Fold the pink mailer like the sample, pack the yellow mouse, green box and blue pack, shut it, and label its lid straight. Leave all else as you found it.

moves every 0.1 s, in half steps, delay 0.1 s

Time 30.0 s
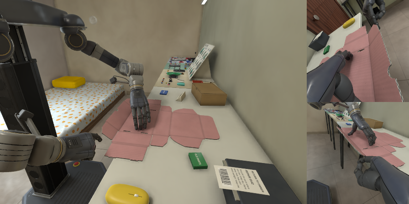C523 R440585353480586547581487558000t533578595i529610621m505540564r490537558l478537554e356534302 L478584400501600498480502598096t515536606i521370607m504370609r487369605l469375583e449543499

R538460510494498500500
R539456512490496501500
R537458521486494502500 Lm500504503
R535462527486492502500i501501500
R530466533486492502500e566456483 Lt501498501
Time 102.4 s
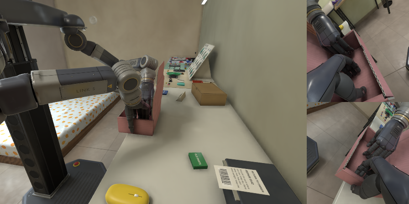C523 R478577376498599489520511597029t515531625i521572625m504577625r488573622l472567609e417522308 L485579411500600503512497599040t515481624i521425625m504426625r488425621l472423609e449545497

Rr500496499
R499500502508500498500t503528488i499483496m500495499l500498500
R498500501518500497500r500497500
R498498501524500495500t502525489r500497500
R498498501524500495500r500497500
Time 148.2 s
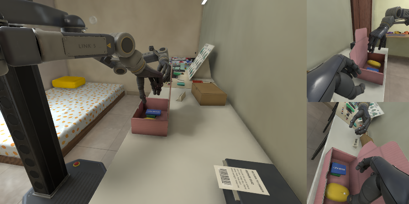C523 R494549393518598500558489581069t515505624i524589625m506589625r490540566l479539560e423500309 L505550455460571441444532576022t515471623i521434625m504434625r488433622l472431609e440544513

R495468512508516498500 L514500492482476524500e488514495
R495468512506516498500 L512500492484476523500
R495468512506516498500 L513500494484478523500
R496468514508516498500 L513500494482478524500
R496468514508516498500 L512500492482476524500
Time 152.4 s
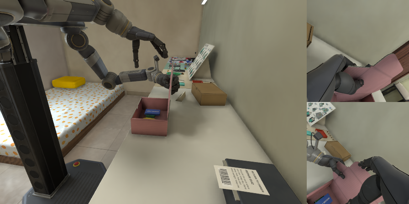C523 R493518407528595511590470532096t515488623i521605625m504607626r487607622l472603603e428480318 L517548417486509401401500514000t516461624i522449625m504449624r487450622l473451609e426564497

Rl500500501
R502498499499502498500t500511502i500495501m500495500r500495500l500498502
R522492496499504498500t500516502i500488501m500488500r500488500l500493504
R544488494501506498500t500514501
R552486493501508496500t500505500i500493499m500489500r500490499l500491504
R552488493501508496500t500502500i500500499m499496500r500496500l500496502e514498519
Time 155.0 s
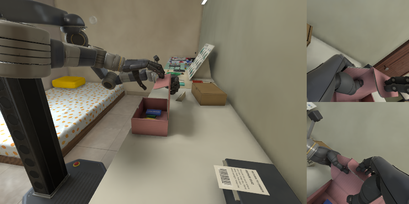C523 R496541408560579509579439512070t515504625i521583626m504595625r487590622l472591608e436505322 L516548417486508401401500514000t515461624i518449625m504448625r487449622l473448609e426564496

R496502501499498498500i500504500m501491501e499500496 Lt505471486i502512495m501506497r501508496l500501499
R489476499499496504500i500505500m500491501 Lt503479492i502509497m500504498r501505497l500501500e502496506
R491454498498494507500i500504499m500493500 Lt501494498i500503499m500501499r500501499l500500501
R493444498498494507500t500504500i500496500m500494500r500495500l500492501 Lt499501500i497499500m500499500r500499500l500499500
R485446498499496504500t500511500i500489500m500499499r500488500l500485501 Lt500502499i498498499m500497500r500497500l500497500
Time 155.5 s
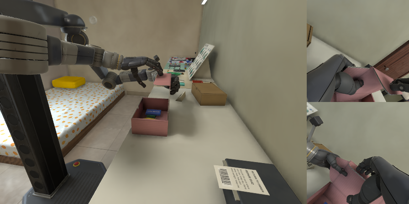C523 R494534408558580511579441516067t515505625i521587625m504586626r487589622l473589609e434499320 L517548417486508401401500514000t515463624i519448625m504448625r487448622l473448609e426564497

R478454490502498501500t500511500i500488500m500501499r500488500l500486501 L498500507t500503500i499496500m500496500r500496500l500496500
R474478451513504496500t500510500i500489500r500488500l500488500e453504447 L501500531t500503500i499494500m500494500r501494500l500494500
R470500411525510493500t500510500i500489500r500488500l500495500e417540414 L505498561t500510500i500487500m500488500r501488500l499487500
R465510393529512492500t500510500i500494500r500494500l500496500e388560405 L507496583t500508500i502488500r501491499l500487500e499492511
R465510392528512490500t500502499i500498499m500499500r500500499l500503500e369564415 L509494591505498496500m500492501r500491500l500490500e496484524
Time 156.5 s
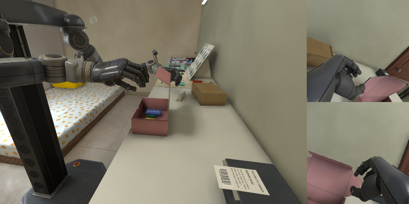C523 R485533365569567529572433484031t515526624i521567625m504576625r487568622l472570609e382516293 L521545440499529404401513505026t515474624i521433625m504433625r488432622l473430609e424561506

R553526410t500506499i500497500m500501500e468506499 L507486504527486478500
R562522420t501517496i499491498m500501499e499508502 L507484504527486478500
R571520436t500501500i500499500m500498500e526508503 L505484503527486478500
R583514472t500505499i500498499m500493500e565508508 L505484503527486478500
R589510506t499490502i500506501e587510514 L504486501527486478500
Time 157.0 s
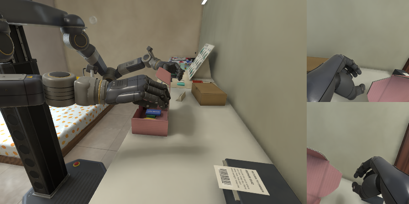C523 R504540346568567530573433484018t515533623i521563625m504570625r487568622l472570609e384518294 L524543442520551416406533498026t515474624i521433625m504433625r488432622l473430609e423559509

R577504530e587508519 L504488499527486480500
R555500538e570506519 L503490497527486480500
R524496526e539506514 L500488494527486478500
R505496509e514504506 L499490490527486478500
Re505502503 L498494486527486478500
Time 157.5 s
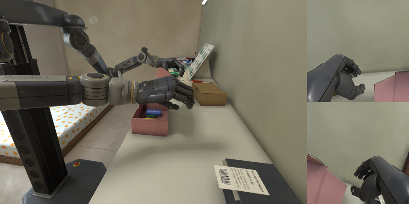C523 R517540352568567529572433484025t515527624i521567625m504567625r487568622l472570609e398519297 L527540441542564435415552497026t515474624i521433625m504433625r488432622l473430609e423560508

L498498484527486478500
L497498482527484478500
L498498484526486480500
L497498490516492489500
hold
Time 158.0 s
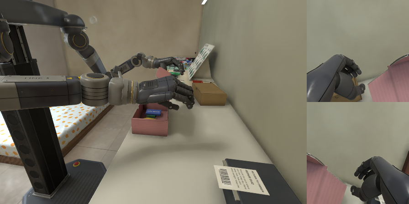C523 R517540352568567529572433484025t515527624i521567625m504567625r487568622l472570609e398519297 L527540438559567455425567501026t515474624i521433625m504433625r488432622l473430609e422565499

hold
hold
hold
R494498514499502498500 L497500490499502498500
R491498526501504498500 L493500483
R486500523 L487500485499502498500
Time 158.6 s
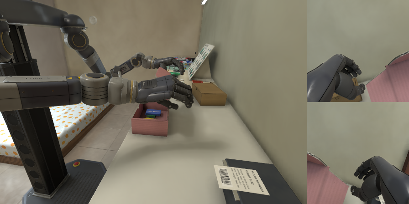C523 R516540355570566528571432483025t515527624i521567625m504567625r487568622l472570609e398521298 L526540436559567455426567501026t515474624i521433625m504433625r488432622l473430609e422566498

R481500514 L481498493
R478498510e495496497 L476498496
R477498513 L474498495
R477498515 L474498491t501500501
R478500519t503499500 L474500489t503501501
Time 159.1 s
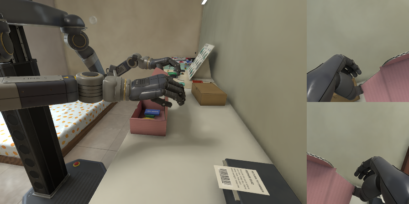C523 R511540358570566528571432482025t512527624i521567625m504567625r487568622l472570609e396521297 L521540434560566455426568501026t512473624i521433625m504433625r488432622l473430609e418568496

R478500523500502500500t505499501 L473500485500500500500
R476500526500504500500t507498501 L472500483500498500500t507501501
R477500529501508502500t509498501 L473500479500490500500t509501501
R480502531502514501500t511498501 L475502478498484501500t511501501
R485502527502518499500t509498501e530522518 L479502479498480501500t510501501
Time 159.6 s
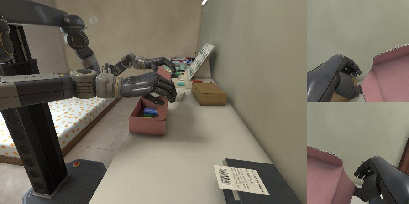C523 R505540362571566523570432477025t515527624i521567625m504567625r487568622l472570609e397524298 L515540431563566459427568497025t514473625i521433625m504433625r488432622l473430609e414572489

R488502524500520500500t506498501 L482502482500480500500
R491502526500520500500 L484502480500480500500t504501500
R491500526500520500500 L486502481500480500500t502501500
R495500524500520500500t501498500 L488502481500480500500t500502500
R496500524500518500500t500498500 L491502482500482500500t499502500
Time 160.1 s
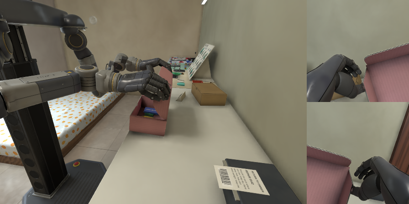C523 R503540367574566510565432465026t519526625i521567625m504567625r487568622l472570609e406530305 L511540427569566471428568484025t519473625i521433625m504433625r488432622l473430609e413574482

R498502521500514500500t499499500 L494500481500486500500t499502500
R499502519500508500500t499499500 L498500484t499502500
Rt499499500 L497500490t499503500
Rt499498500 L499500496500498500500
Lt500503500
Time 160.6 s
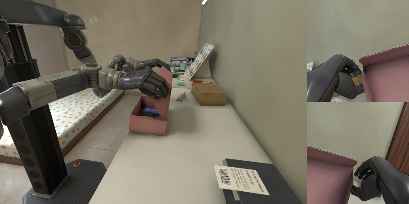C523 R503540371575566505562432461025t516527624i521567625m504567625r487568622l472570609e412533309 L510540424571566476429568479025t516473624i521433625m504433625r488432622l473430609e416573480

Rt500497500
Lt500503501
R501500502501500502500t500494501i500503500m500503500r500503500l500503500 L500500500499500502500t500506501i500497500m500497500r500497500l500497500
R502500501508500512500t500493501e510486499 L501500498496500514500
R504500501515500523500t501491501i500504500m500505500r500504500l500504500 L503502497491502526500t501509501i500495501m500496500r500496500l500496500
R506500498517498529500t501491500i500503500r500503500l500503500 L506502500490504530500t501509500i500496500m500496500r500497500l500497500
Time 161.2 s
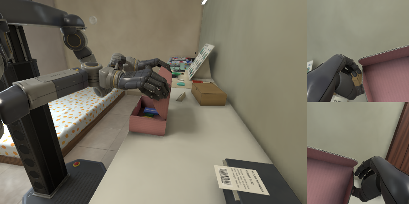C523 R503541371571570508567438458031t514524624i521570625m504570625r487571622l472572609e413530309 L511540424566571474425562478031t514476624i521430625m504430625r488430622l473428609e422571480

R506502498517496529500t502491500i500504500m500504500r500503500l500504500 L507502502490506532500t502509500i500496500r500497500l500496500
R505502496514488527500t502491500i500504500m500504500r500504500l500504500e496470487 L507502502492512531500t502509500i500496500m500496500r500496500l500496500
R508502498513480523500t503491500i500504500m500504500r500504500l500504500 L506502500495520526500t503508500i500496500m500496500r500496500l500496500
R508500500507472519500t503492500i500504500m500505500r500505500l500505500 L506500498499526519500t503508500i500496500m500495500r500495500l500496500e529478523
R506500505501466512500t503493500i500505500m500505500r500505500l500505500 L505500496501532512500t504507500i500496500m500496500r500495500l500496500
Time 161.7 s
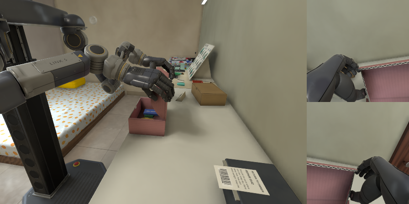C523 R505542370549584525584462460048t514513624i521576625m504576625r487576622l472578609e411523304 L512542424541584463409538485048t514487624i521424625m504424625r488424622l473422609e433565483

R504496507500466506500t503493500i500505500m500505500r500505500l500505500 L505498494502536506500t504507500i500495500m500495500r500495500l500495500
R505496509497466503500t503494500i500505500m500505500r500505500l500505500e486460481 L502496493502534501500m500497500
R507496509494466500500t503494500i500504500m500504500r500504500l500504500e494450485 L498496494502520499500t503502500
R507496510494466500500t503494500i500505500m500505500r500505500l500505500 Lt503500500
R507496510494466500500t503496500i500504500m500504500r500504500 Lt503498500
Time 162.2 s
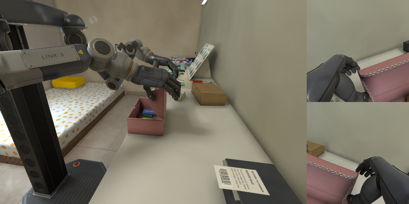C523 R507542372535587535594466491064t515504624i521583625m504583625r487584622l472587609e408511300 L513542422527586457406534509060t515494624i521419625m504419625r488418622l473416609e436562487

R507496510492466500500t503495500i500506500m500505500r500505500l501502500 Lt503497500
R506494513491468498500m500504500r500504500l500503499 Lt503496500
R506494515492468494500t503496500i500505500m500505500r500505500l500504498 Lt503496501
R504494515494466493500i500504500m500504500r500504500l500505498 Lt503496501
R502494514496466493500t503496500i500505500m500506500r500506500l500506498e510530505 Lt502496501
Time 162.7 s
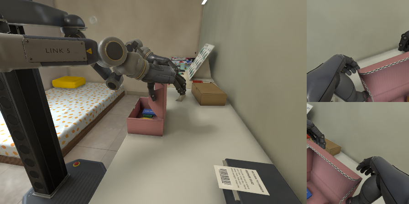C523 R509541375525589538590464523079t516497624i521591626m504591625r487591622l473591609e411503301 L513542422527586457406534509057t515490624i521419625m504419625r488418622l473416609e436562487

R500494515497468488500t502498500i500504500e509552508
R498492515498468486500t502497500i500505500m500505500r500505500l499506498e507564510 Lt502497500
R496492514498468486500
R494492514498468486500t502498500i500504500m500504500r500504500l500503498
R494492514500466485500i500503500m500504500r500504500l500504498 Lt502499499
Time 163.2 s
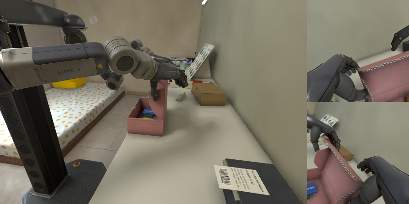C523 R509539379522588543575456550092t516491623i521598626m504597625r487598622l472597606e413517304 L513542422527586457406534509053t515487625i521419625m504419625r488418622l473416609e436562487

R492492515500466485500t502500500i500503500m500504500r500504500
R491492513500466485500t502500500i500504499m500504500r500504500l499505497
R491492513498468486500t501502501m500503500l500503498 Lt502500500
R491494511499472488500t501501500i500504499m500505500r500504500l500504498e520506517 Lt503501500
R492494509500478492500t501504501e517500514
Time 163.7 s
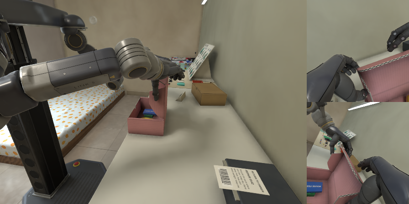C523 R507537382519585549549449570096t516487622i521603625m504603625r487604622l473600605e418525309 L513542422527586457406534509053t515487624i521419625m504419625r488418622l473416609e436562487

R491496507498482494500t501505501
R491500507498484494500t501506502 L498500501t503500501
R493510506497492497500t501505501
R493522504t501504501
R488518503498498501500 L492502500t503500500
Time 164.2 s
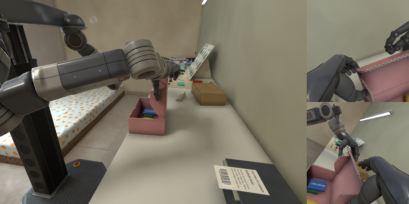C523 R505538384517585550537448577096t515489623i521606624m504607625r487607622l472604602e420526311 L513542422527586457406534509054t515488625i521419625m504419625r488418622l473416609e435562487

R484510502499494498500 L486504502
R478510504503490495500 L482508503
R473512506502486493500i500497501 L480510502
R471514506502484493500 L478514502
R471516506500482494500 L476518503
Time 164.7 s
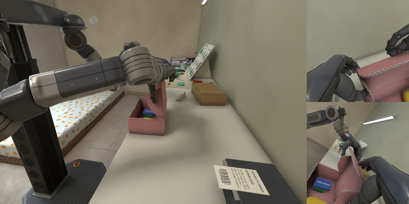C523 R500540384516584552528445579096t515490623i521608623m504607625r487607622l472604602e417531312 L509544422527586457407534509054t515488624i521419625m504419625r488418622l473416609e431565487

R471516506500482494500i500496501e499508502 L478520504
R471518506498482494500i500496502 L480522504
R471520506496482495500i500496502 L480522502
R473522506496482495500 L482522501
R475524507496482495500i501495502 L484524502
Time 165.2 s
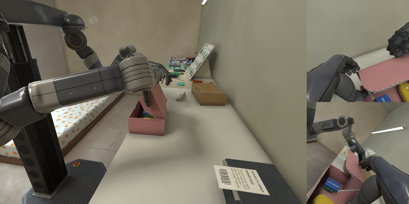C523 R493544385512583554511444582096t515490623i521607624m504607625r487607622l472604602e416533312 L503549423527586457406534509054t516487624i521419625m504419625r488418622l473416609e422570485

R477526507494482495500 L486526502
R481526506493486496500i500496501 L488524501t501501501
R485522506493488496500 L490520501
R489514505 L494512502
Ri499495502 L498504501t501500500
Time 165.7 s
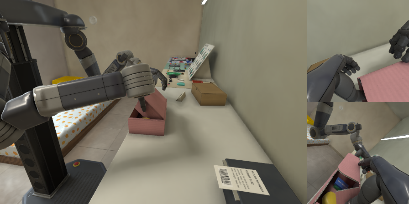C523 R488549386509584553496447585096t516490623i522606624m504607625r487607622l472604602e417535314 L500555423527586457406534509054t516488625i521419625m504419625r488418622l473416609e415573483

hold
Lt500500499
Ri498495501
Rt500502500
Lt501500500
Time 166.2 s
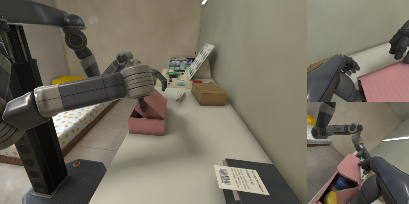C523 R487549386509584553496447585096t516490623i521606624m504607625r487607622l472604602e417535314 L500556423527586457406534509054t515488624i521419625m504419625r488418622l473416609e415573483

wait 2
Ri499494502
Ri499493502
Ri499492502
Ri499491502
Ri499490503 Lt502499501
Ri499487503
Ri499486504
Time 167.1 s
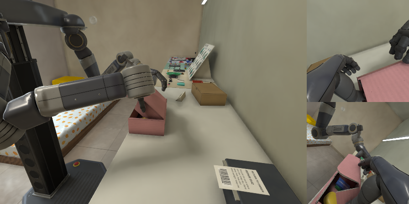C523 R487549387508584553496447585096t515489622i521604624m504607625r487607622l472604602e417535314 L500556424527586457406534509054t515488625i521419625m504419625r488418622l473416609e415573483

Ri499487503
Lt502500500
hold
hold
hold
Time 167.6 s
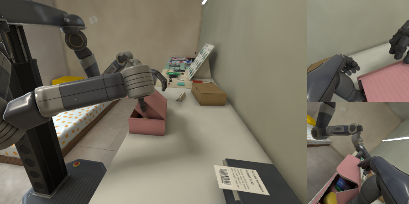C523 R487549387508584553496447585096t515489622i521603625m504607625r487607622l472604602e417535314 L500556423527586457406534509054t515488624i521419625m504419625r488418622l473416609e414573483

hold
hold
hold
Lt502500499
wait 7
Lt502500501
hold
hold
hold
hold
Lt503501500
hold
hold
Ri498489502
hold
hold
Ri499488503 Lt502500500
hold
Rt501503501
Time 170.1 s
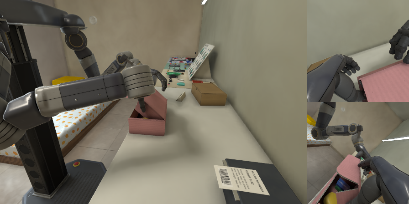C523 R487549387508584553496447585096t515489622i521602625m504607625r487607622l472604602e417535314 L500556424527586457406534509054t515488625i521419625m504419625r488418622l473416609e414573483

Ri499489502
hold
hold
hold
Ri498489502
Rt501505501
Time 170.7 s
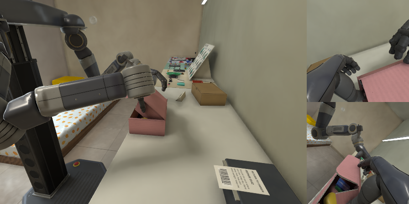C523 R487549387508584553496447585096t515488622i521602625m504607625r487607622l472604602e417535314 L500556423527586457406534509054t515488625i521419625m504419625r488418622l473416609e414573483

hold
hold
hold
Rt501502500 L495478512510502507500
L492460521520506513500e584462532
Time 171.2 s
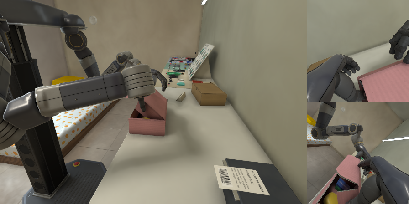C523 R487549387508584553496447585096t515490623i521602625m504607625r487607622l472604602e417535314 L500556424526587457406533510054t515488625i521419625m504419625r488418622l473416609e414573483

Ri499490502 L489454513526506518500e605444532
L486458502528506519500t501500500
Rt501503501i500490502 L485456498530506518500t499500500
L484458496531508520500t498500500
L481460491531508520500
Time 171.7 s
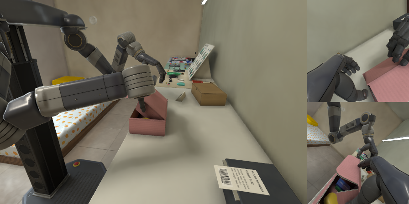C523 R487549387508584553496447585096t516488622i521601625m504607625r487607622l472604602e417535314 L496543427508598483403511523054t516488625i521419625m504419625r488418622l473416609e445554488

L474466482528506519500
L458486464518504512500
L449510452507502504500
L462526463
R503502497496502501500 L483532484
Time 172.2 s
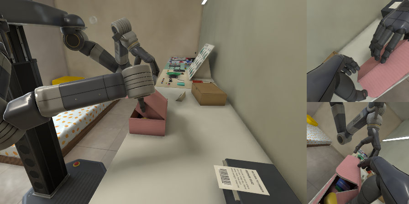C523 R487549387508584553496447585096t516489622i521601625m504607625r487607622l472604602e417535314 L486542418499600497404499526054t515488625i521419625m504419625r488418622l473416609e453547479

R520488482487506499500 L491526498
R536474467479512498500e519448486 L490514503
R553476474474518497500e529438492 L490508503i500501500
R562486492470520496500t499499500i500507499e540438507
R566494506467520495500t499497500i501512498e545440518
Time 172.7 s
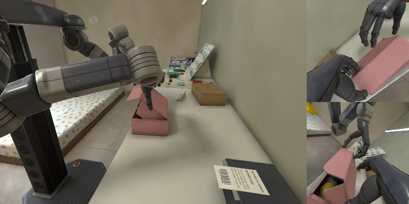C523 R499546381515593535506464593094t516491623i520594627m504607625r487606622l472604602e423523313 L484546418499600497404499526055t515488625i521418625m504418625r488418622l473416609e451550480

R567502514467518493500t499497500i501512497
R563520530467516493500t499498500
R557540548469514492500 Li500502500
R546558566471510492500
R534568574475506493500e540494559
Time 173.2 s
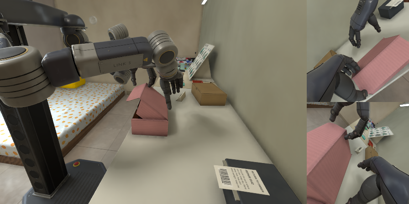C523 R516554389523597504518492598096t515488623i521602625m504607625r487606622l472604602e436513324 L484546418499600497404499526055t515488625i521418625m504418625r488418622l473416609e451550480

R517576574484504494500e532508555
R504576565491502496500e522524548
R497550540e508522527
R496518514499500498500
hold
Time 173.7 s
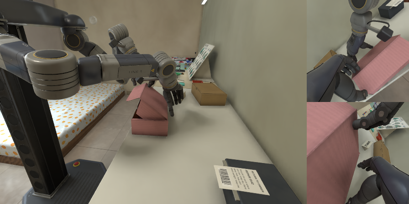C523 R519568402525597495519500598096t515488623i521602625m504607625r487607622l472604602e441516334 L484546418498600497404499526055t515488625i521419625m504419625r488418622l473416609e451550480

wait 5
L498500501
hold
hold
R492498502500496500500
R485498504500492500500 L498502501499498498500
L501506498496494487500e489510512
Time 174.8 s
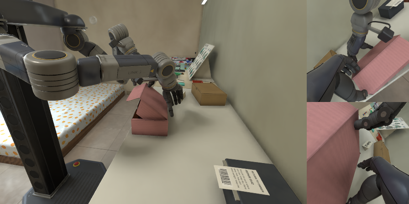C523 R518568402525597496517500598096t515488623i521602625m504607625r487606622l472604602e441516333 L484546418499600497404500526054t515488625i521419625m504419625r488418622l473416609e450550480

L505510494494490473500
L503514497493492467500
L502516499493496469500i500499500
L504516499494500473500t501499500
L508516498496500478500t501499500
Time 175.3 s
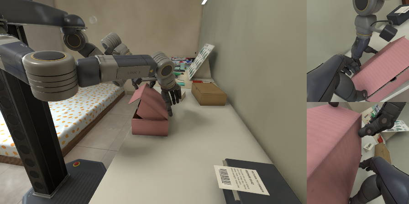C523 R517568403525597496516500599096t515488623i521602625m504607625r487606622l472604602e441516333 L487549417523597492405524520054t514488625i521420625m504419625r488418622l473416609e441559486

L510516499498500486500
L514516498500502494500
L518514497501502502500
L520514498502502506500t501499500
Rt501500500 L518514497502500506500
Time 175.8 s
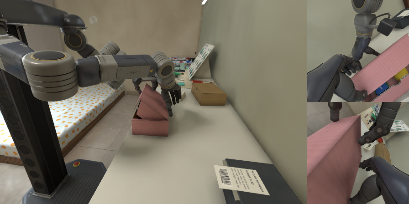C523 R517568403525597496516500599096t514488623i521602625m504607625r487607622l472604602e441516333 L491553417530595490407531521055t514489624i521419625m504419625r488418622l473416609e437561487

Ri500505498 L512516499503498503500t501498500
L502518499504498499500t501497500e495502506
Rt502500500i500506498 L494520500505496494500
Ri501507498 L489518499505496496500t501496500
Ri501507498 L487516499506498500500
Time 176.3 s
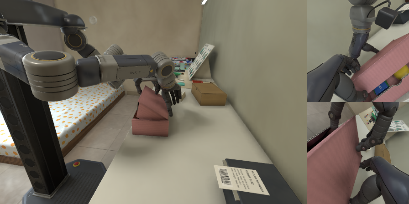C523 R517568403525597496516500599096t514488623i521604625m504607625r487607622l472604602e441516333 L492557417530595495407530520056t515489624i521419625m504419625r488418622l473416609e436562487

Rt502499500 L487514499507498510500t501496500
L487514499509498518500t501495500
Lr500505500l500505500
Ri501500500 L496506499504500507500t499491500i500505500m500505500
R496498501 Lt500491500m500504500
